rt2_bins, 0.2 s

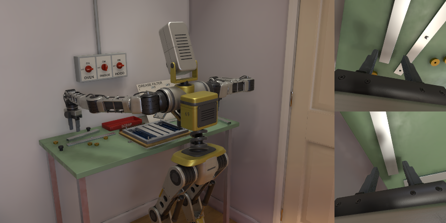R 319 -533 60, 0 0 -100, 20 98 0, 56. L 596 385 68, 0 0 -100, -98 -21 0, 56. Base. Camera -1125 1067 652, 75 -61 -27, -64 -77 -3

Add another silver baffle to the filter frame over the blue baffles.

0 128 128 128 128 128 128 126 131 132 124 128 129 119 126 128 128 128
